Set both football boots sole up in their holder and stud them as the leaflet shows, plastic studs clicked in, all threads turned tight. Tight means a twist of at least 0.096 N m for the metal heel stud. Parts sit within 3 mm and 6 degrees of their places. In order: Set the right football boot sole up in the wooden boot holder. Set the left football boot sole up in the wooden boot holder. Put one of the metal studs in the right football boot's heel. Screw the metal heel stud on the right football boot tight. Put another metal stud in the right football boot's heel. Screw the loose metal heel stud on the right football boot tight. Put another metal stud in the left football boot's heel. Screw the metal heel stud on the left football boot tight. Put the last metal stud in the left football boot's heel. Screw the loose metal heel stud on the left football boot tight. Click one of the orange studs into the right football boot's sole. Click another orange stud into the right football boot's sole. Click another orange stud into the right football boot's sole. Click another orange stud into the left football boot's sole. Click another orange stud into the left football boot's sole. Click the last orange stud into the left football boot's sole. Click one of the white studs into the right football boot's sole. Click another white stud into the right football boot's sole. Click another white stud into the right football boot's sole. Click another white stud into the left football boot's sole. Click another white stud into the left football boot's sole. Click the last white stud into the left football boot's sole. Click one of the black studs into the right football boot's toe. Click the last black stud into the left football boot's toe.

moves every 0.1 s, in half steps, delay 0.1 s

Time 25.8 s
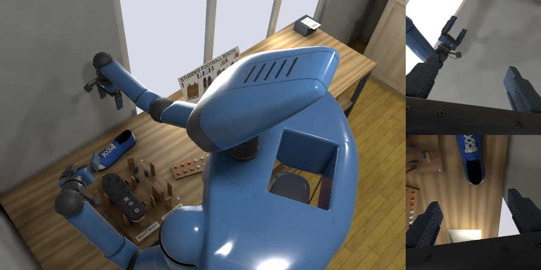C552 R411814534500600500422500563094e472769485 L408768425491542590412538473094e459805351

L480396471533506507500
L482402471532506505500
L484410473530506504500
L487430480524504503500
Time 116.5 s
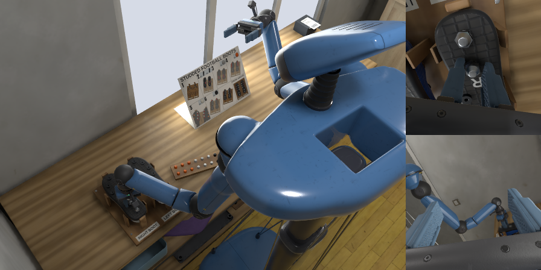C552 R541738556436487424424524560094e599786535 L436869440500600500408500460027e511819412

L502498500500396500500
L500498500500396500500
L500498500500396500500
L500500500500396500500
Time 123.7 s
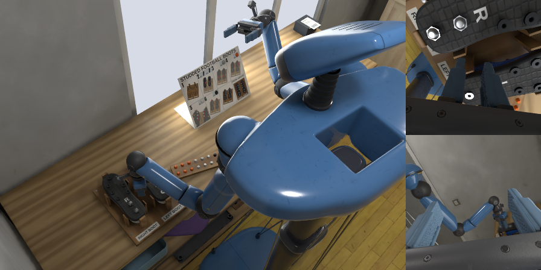C552 R541738556436487424424524560094e599786535 L449859450499600500481500598025e518821413

L585502569500496498500
L585502569500494498500
L585506569
L583508569502496500500
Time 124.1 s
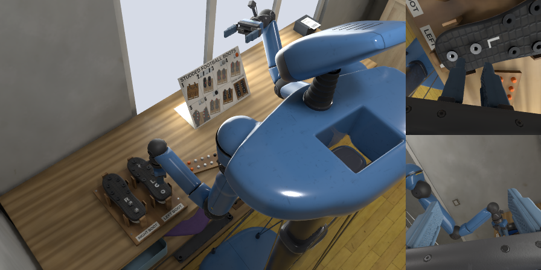C552 R541738556436487424424524560094e599786535 L468860465499600499477501597025e525822412

L583512569502494500500
L583518569
L581524568500496498500
L581528568502494498500
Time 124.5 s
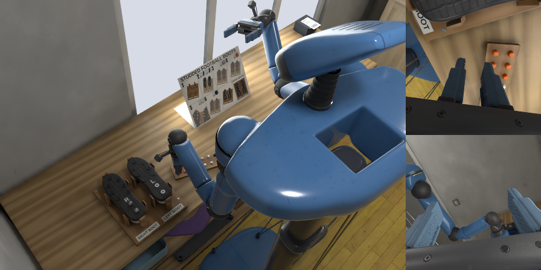C552 R541738556436487424424524560094e599786535 L487863480499600499474500597025e527822414

L581528568
L581530566500496498500
L581530568500494498500
L583528569
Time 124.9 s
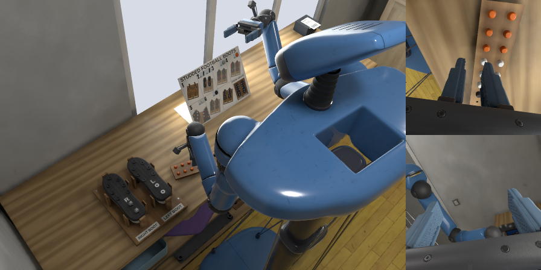C552 R541738556436487424424524560094e599786535 L505869495499600499471500596025e528821420

L583528569502496500500
L581528568502494500500
L581528568
L581530568502496498500
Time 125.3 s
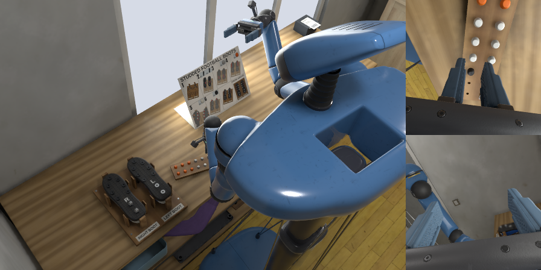C552 R541738556436487424424524560094e599786535 L524875510499600499467500594025e531819431

L575532566502496498500
L568534559500496498500
L556532547
L539530534502498500500
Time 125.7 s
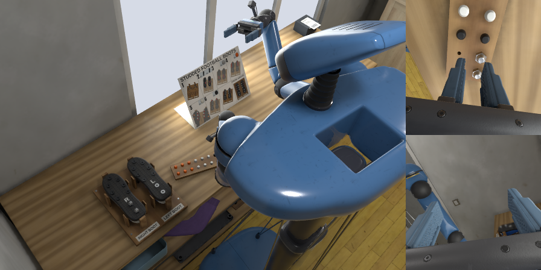C552 R541738556436487424424524560094e599786535 L540883524500600499464501593025e536813445

L521526519502498500500
L509518507
L504510503
hold
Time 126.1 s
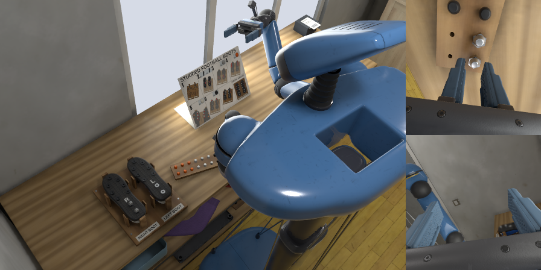C552 R541738556436487424424524560094e599786535 L546889529499600500463500593025e538809452

hold
hold
L498512500
L496524499
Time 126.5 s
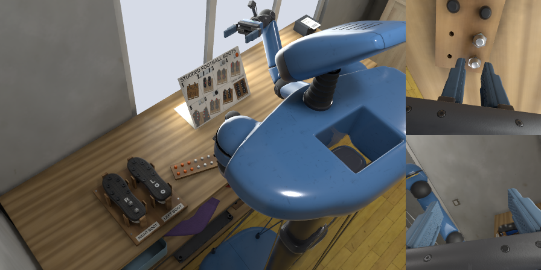C552 R541738556436487424424524560094e599786535 L546889529500600500463500593025e538809452

L496524499
L498520500
L500512500
hold
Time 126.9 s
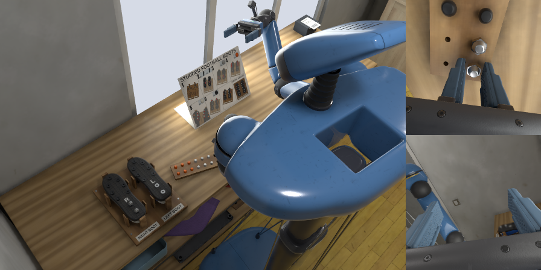C552 R541738556436487424424524560094e599786535 L546895529500600500463500593025e538808454

hold
L500498498500500500475
hold
hold
hold
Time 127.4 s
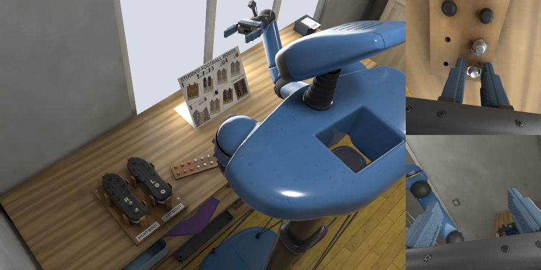C552 R541738556436487424424524560094e599786535 L546895529500600500463500593025e538807454

L500500500
hold
hold
L500494500
L500484500
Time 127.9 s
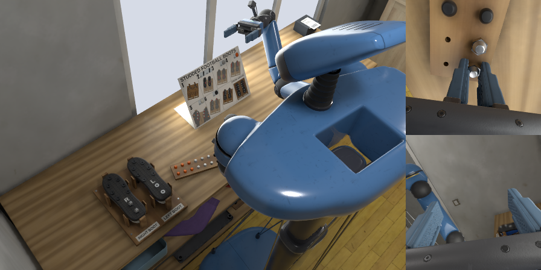C552 R541738556436487424424524560094e599786535 L546895529500600500463500593017e538807454

L498474498500498500500
L495466495500494500500
L490462488500488500500
L483464481500484500500
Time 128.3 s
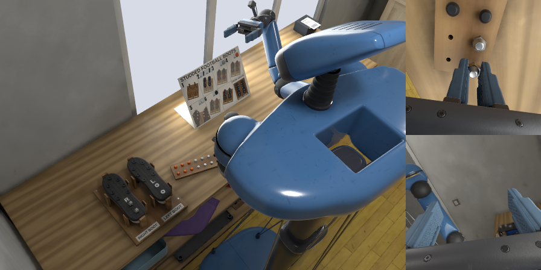C552 R541738556436487424424524560094e599786535 L545889528500600500461500592017e538809451

L475470476500476500500
L470478469498468500500
L466484467498466500500
L465484465500464500500
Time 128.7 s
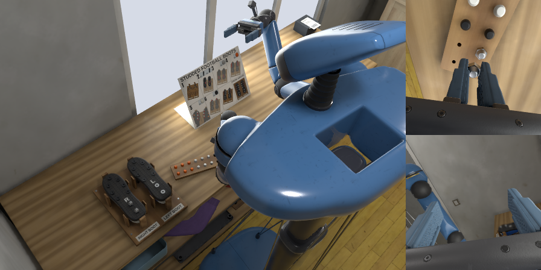C552 R541738556436487424424524560094e599786535 L540882523500600500445500584017e535813444

L465484465500464500500
L463486464500464500500
L465486465500464500500
L465486465500462502500
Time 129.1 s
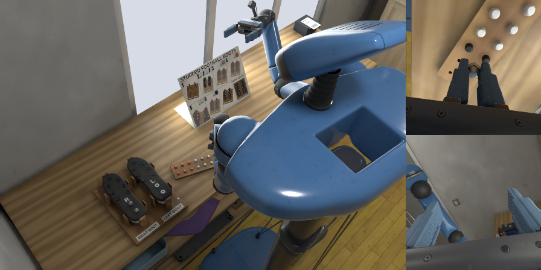C552 R541738556436487424424524560094e599786535 L532879516500600500424500565017e533817435

L465486465498462502500
L463486464498464500500
L463486464500464500500
L465484465500464500500
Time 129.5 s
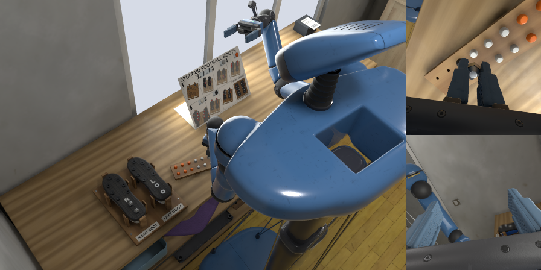C552 R541738556436487424424524560094e599786535 L524876508500600500409500541017e531819428

L465484465500464500500
L465486463500464500500
L465486465500464500500
L465486465498464500500
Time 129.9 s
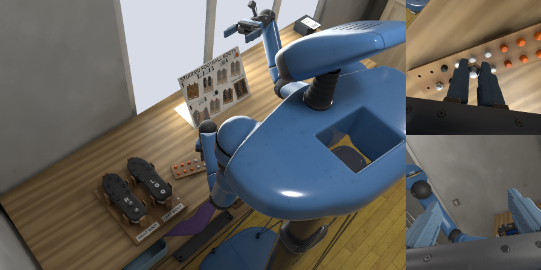C552 R541738556436487424424524560094e599786535 L516872500500600500401500513017e530821421

L465486465498464502500
L463484464500462502500
L463484464500462500500
L465486465500464500500
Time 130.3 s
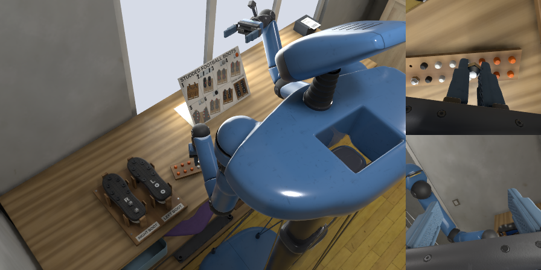C552 R541738556436487424424524560094e599786535 L508869492500600500401500485017e530822416

L465486465500464500500
L465486465498464500500
L465484465498464502500
L465484465500464502500
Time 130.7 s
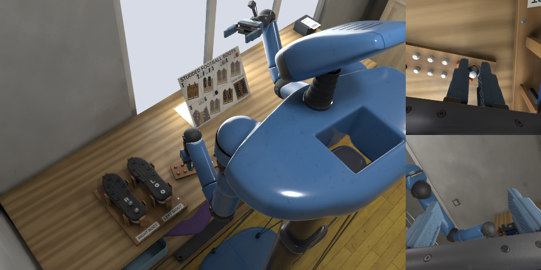C552 R541738556436487424424524560094e599786535 L500866484501600500410501457017e530822412

L465486465500464500500
L465486465500462500500
L463486464500462500500
L463486464500464500500
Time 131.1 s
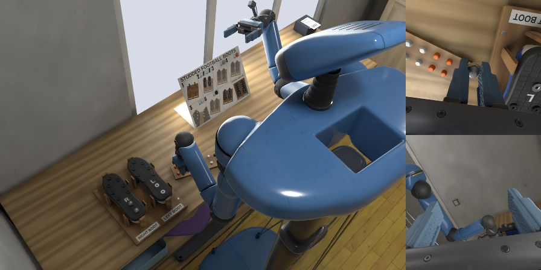C552 R541738556436487424424524560094e599786535 L491863476500600500425500433017e531822409

L465488465498464502500
L465492465498464502500
L465494465500464500500
L465494465500464500500
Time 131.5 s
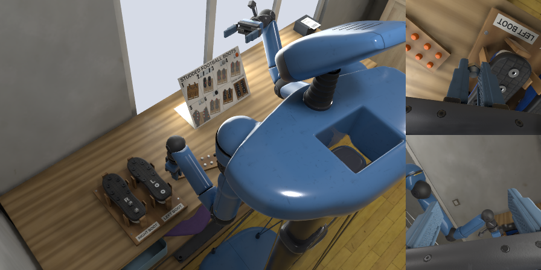C552 R541738556436487424424524560094e599786535 L483860468500600500447500415017e531822407

L465496465500464500500
L465498465500464500500
L468506467498466502500
L472514474498472502500
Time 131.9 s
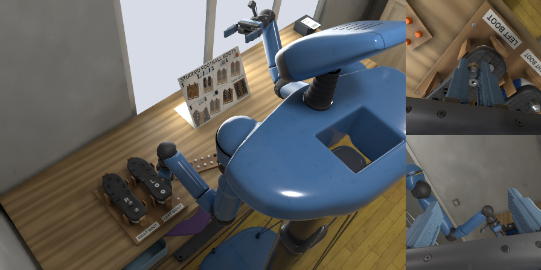C552 R541738556436487424424524560094e599786535 L475859460501600501473501404017e531822407

L479520481500480500500
L486522486500486500500
L493522491500492500500
L496518497500492502500
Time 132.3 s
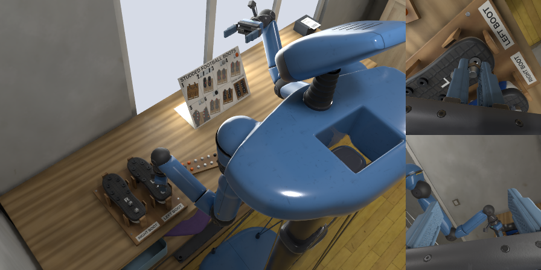C552 R541738556436487424424524560094e599786535 L470864455501600500490500401017e531822406

L500510500500476502500
L500502500500460500500
L500500500500470500500
hold
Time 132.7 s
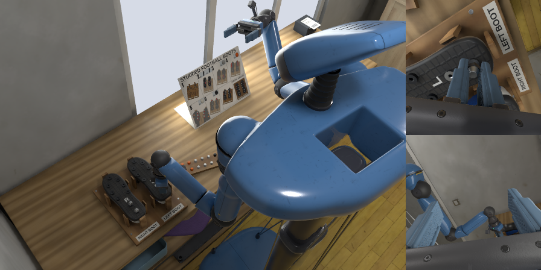C552 R541738556436487424424524560094e599786535 L470866455500600500508500400017e531822406

hold
hold
L500506498
L501512496
L500512498
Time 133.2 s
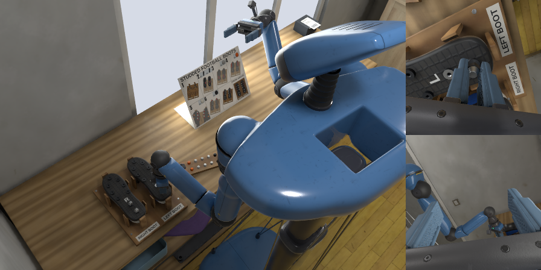C552 R541738556436487424424524560094e599786535 L470867455500600500513500401017e531822406

L500510500500506500500
L500506500500542500500
L500504500500580500500
L500504500500598500500
